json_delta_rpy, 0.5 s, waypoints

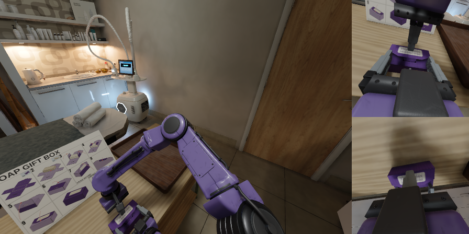R 483 -132 64, -13 -1 -99, 8 -100 0, 0. L 423 -138 66, 95 8 -31, 9 -100 0, 94. Base. Camera 107 -68 709, 57 -66 -49, -76 -65 0

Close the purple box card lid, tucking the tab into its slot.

{"right": {"position": {"x": -8.1, "y": -1.5, "z": -5.2}, "rotation": {"roll": 0.1, "pitch": -3.2, "yaw": 0.0}}, "left": {"position": {"x": 1.2, "y": 0.5, "z": -4.3}, "rotation": {"roll": 0.1, "pitch": 0.9, "yaw": 0.1}}}
